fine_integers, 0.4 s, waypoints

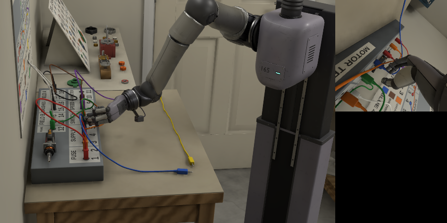R 579 -331 981, 56 -79 -24, 82 57 0, 20, tips 13 23 105, 20 56 105, 5 56 105, -9 34 56. Base. Camera 1588 753 1700, -71 -56 -42, -64 77 5
57902,-33127,98106,8664,16566,-6719,2014,1268,2300,10454,2014,5563,10509,549,5585,10501,-863,3359,5565,0,0,0

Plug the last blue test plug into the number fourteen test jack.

56870,-30984,101987,8892,17139,-5887,2315,1269,2121,10454,2039,5741,10483,549,5685,10501,-877,3352,5573,-11,12,1
